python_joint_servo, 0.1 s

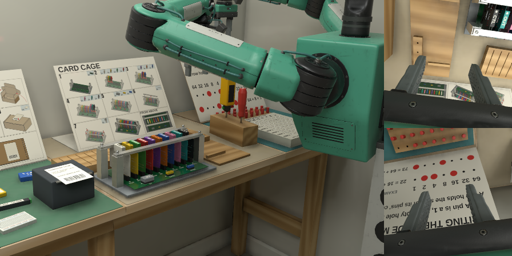R joints 122 41 -111 68 -68 100 -143, 684 -363 347, 0 0 -100, 21 98 0, 50. L joints 108 24 -88 100 -72 96 -117, 529 37 275, 0 0 -100, 25 97 0, 62. Torso joints 566. Base. Camera -333 1298 549, 54 -79 -29, -82 -58 3
right.servo_j([2.136, 0.709, -1.945, 1.187, -1.189, 1.740, -2.498])
right.gripper.move(0.050)
left.servo_j([1.881, 0.413, -1.538, 1.746, -1.264, 1.674, -2.045])
left.gripper.move(0.062)
torso.move(0.566)
base.move(0.000, 0.000, 0.000)

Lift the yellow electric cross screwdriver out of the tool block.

left.servo_j([1.879, 0.284, -1.539, 1.651, -1.272, 1.659, -2.022])
left.gripper.move(0.066)
